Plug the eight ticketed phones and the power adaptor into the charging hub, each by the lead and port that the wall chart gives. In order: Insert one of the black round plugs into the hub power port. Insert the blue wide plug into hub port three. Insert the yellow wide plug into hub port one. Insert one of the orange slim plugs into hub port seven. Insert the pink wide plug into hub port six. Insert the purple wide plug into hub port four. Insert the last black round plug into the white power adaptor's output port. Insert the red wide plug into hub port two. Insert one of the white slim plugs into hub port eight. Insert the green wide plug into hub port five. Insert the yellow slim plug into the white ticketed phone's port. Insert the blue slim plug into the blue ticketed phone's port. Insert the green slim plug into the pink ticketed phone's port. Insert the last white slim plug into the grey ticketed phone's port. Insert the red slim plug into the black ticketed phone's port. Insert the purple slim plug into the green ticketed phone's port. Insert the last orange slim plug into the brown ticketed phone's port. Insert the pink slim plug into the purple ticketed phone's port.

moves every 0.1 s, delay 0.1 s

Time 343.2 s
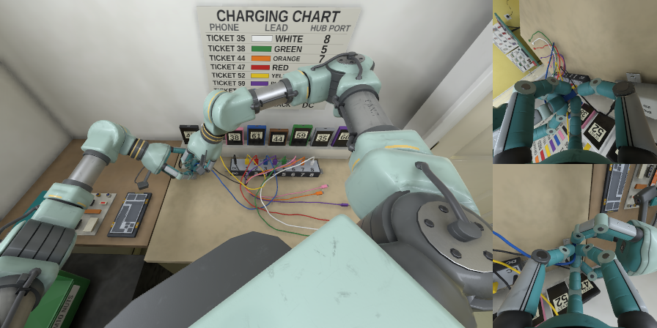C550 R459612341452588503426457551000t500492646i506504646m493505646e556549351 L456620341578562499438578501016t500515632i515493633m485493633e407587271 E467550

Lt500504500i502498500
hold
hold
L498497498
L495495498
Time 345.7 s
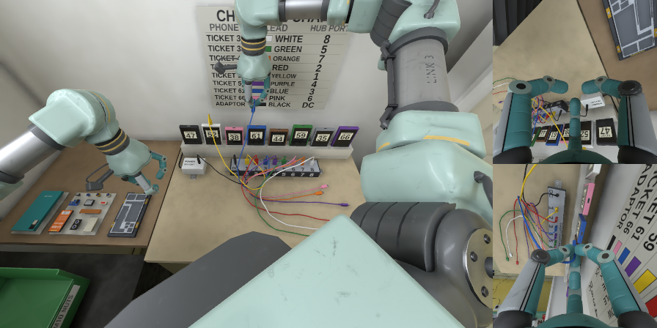C550 R507584381505600504543494590000t500491646i506504647m493504646e565518344 L436606319513599500401513502024t500520632i517490633m482490633e386558264 E467550

R504529503499508498500 L496493488500500511500
L498495492500500506500
R500504498
hold
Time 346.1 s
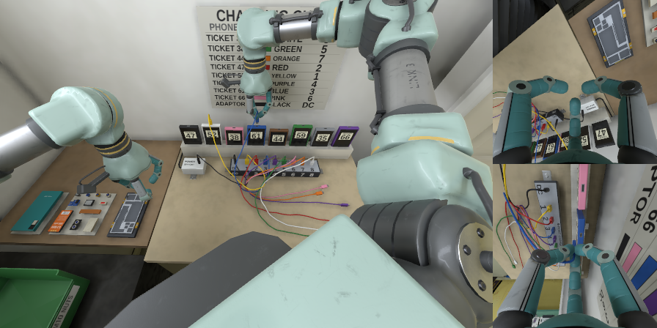C550 R509594383509600501551495586000t500491646i506504647m493504646e563522346 L434604316501600500400501502024t500520632i517490633m482490633e386553264 E467550

hold
hold
R500500501
R500502503500501501500 L500499499
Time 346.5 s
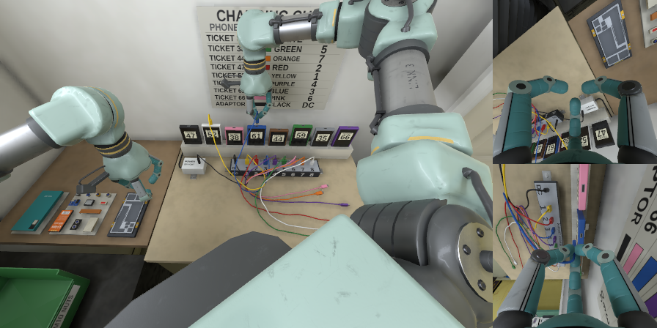C550 R509594383509600501551494586000t500491646i506504647m493504646e564522346 L434604316500600500400500502024t500520632i517490633m482490633e386553264 E467550

R501505505
R501506506499501501500
R501506506499501501500
R500505506
